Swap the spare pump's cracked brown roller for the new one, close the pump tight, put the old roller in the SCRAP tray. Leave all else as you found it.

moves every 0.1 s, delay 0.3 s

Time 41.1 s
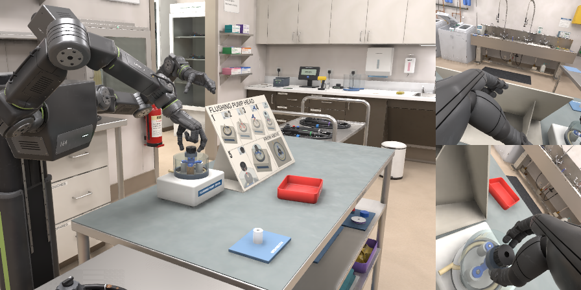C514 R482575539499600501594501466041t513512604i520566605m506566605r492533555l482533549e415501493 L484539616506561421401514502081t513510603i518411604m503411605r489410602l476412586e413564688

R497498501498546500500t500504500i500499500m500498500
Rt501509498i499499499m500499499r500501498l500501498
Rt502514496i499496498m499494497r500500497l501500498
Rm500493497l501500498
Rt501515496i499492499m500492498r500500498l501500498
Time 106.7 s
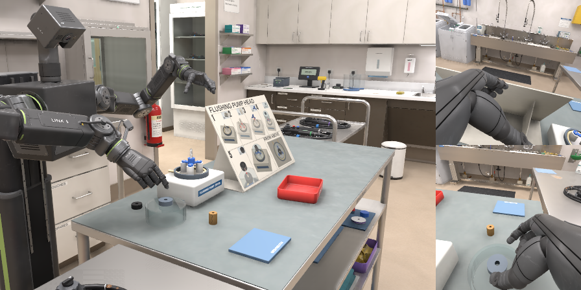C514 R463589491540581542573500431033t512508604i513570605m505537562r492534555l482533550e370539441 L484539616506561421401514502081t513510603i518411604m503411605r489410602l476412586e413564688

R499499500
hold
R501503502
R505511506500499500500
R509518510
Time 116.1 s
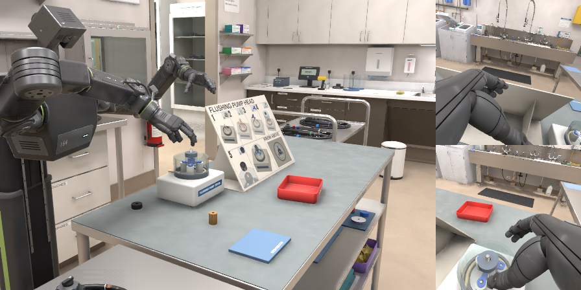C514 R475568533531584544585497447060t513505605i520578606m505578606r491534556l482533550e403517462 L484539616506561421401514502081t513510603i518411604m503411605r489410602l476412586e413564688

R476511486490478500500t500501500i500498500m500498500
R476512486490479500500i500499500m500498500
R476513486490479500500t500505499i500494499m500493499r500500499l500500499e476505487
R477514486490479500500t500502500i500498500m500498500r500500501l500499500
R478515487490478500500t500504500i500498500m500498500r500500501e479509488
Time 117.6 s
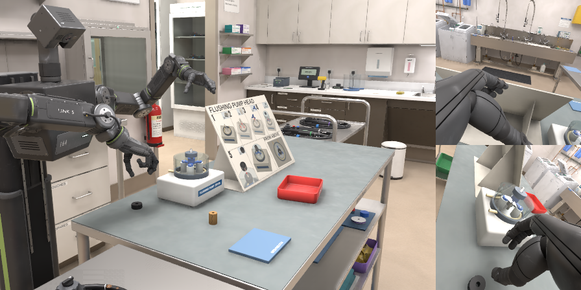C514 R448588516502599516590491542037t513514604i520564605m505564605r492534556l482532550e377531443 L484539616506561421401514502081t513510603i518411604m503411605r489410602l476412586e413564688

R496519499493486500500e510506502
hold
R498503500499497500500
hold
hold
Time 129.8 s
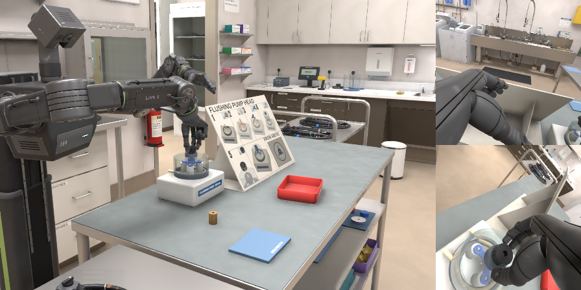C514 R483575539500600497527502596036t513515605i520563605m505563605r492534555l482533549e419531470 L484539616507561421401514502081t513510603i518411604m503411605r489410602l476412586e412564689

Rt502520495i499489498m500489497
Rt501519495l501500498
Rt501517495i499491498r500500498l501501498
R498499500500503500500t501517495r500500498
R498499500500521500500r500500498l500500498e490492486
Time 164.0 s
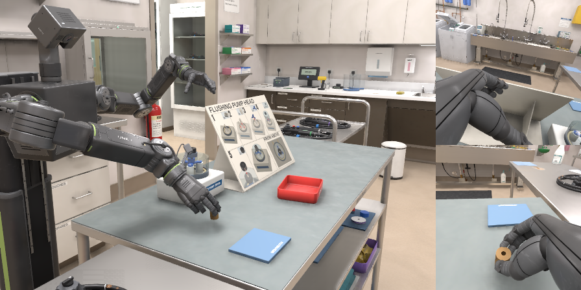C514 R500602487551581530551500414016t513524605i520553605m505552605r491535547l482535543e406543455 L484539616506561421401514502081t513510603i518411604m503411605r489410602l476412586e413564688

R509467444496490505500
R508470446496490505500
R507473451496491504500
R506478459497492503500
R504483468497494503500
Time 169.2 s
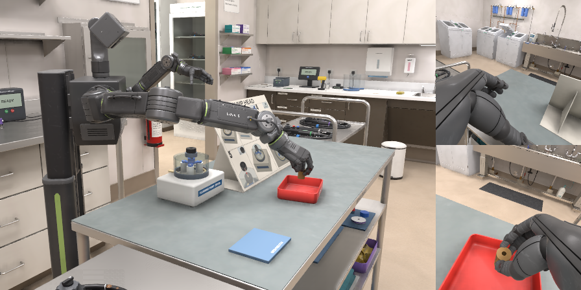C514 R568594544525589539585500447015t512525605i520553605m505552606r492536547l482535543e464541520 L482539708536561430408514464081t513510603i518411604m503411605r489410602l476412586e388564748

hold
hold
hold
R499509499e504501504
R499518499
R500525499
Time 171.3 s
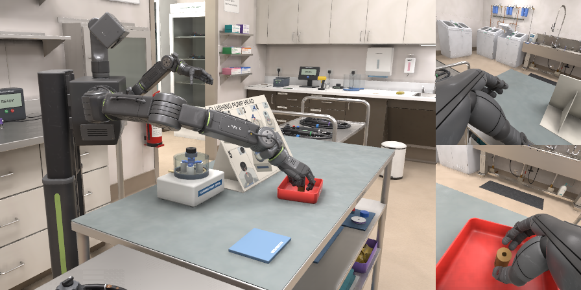C514 R568606544525589539585500447036t512515604i520563605m505564605r492535550l482533546e466546522 L482539708536561430408514464081t513510603i518411604m503411605r489410602l476412586e388564748

R490471490r500500502
R486463493t500496500i500504500m500503499l500500501e487483486
R481456499t500490500i500510500m500509499e483479484
R476452505t500485500i500515500m500514500e481479483
R474451510t500482500i500517500m500517500e480480484
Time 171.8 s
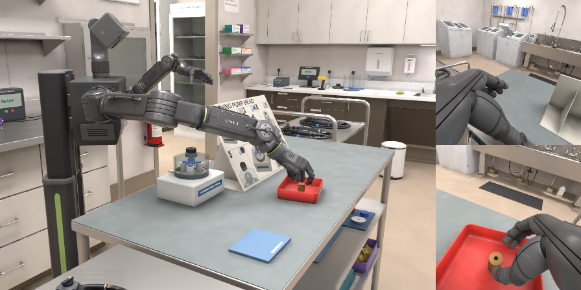C514 R566599542525589539585500447037t513515604i520564605m506565605r492534555l482533550e464543519 L482539708536561430408514464081t513510603i518411604m503411605r489410602l476412586e388564748

R474453512t500483499i500514500m500517500e482482487
R478460512
R482469510i500505499
R489482506
hold
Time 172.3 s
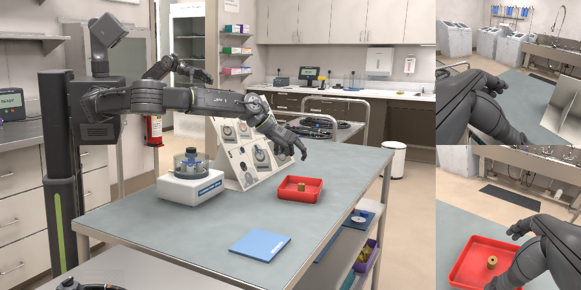C514 R557579544525589539585499447081t512492604i520586605m506586605r492534555l482533550e456535512 L482539708536561430408514464081t513510603i518411604m503411605r489410602l476412586e388564748

hold
R499499500
hold
hold
hold
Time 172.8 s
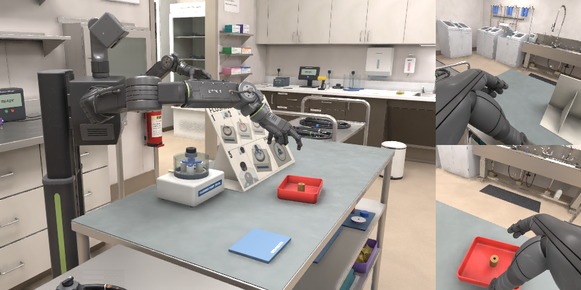C514 R553573546525589539585500447081t513490603i520589604m506589605r492534555l482533550e453532510 L482539708536561430408514464081t513510603i518411604m503411605r489410602l476412586e388564748

hold
hold
hold
hold
hold
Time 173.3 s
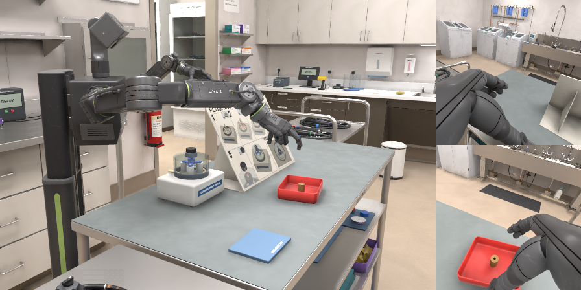C514 R553573546525589539585500447081t513490603i520589604m506589605r492534555l482533550e453532510 L482539708536561430408514464081t513510603i518411604m503411605r489410602l476412586e388564748

done
